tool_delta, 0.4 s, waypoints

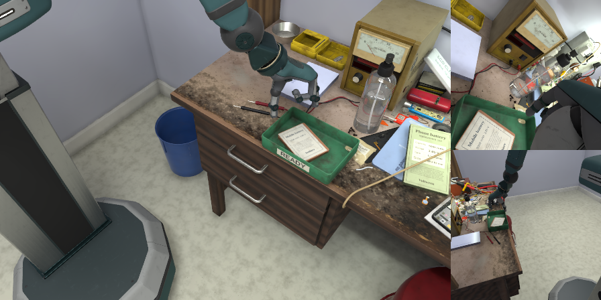R 127 553 585, 4 99 -12, 96 -1 28, 55, tips 15 -1 124, 15 95 125, 6 43 74. Camera 685, -3 76 65, 100 5 0

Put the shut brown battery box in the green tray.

R499500500501500500500t500500500i500500500m500500500
